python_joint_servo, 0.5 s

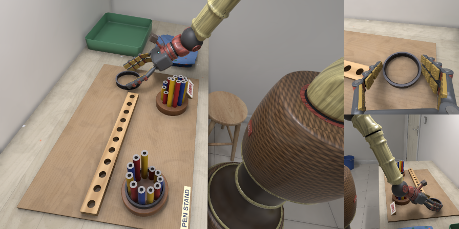R joints 21 8 84 61 115 39 31, 692 -84 39, 76 32 -57, 38 -92 -1, 98. Torso joints 245. Camera 435 506 553, 7 -65 -75, -97 -23 10
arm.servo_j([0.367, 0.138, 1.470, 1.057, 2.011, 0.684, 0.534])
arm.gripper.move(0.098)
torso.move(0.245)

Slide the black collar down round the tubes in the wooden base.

arm.servo_j([0.373, -0.138, 1.470, 1.270, 1.928, 0.665, 0.626])
arm.gripper.move(0.095)
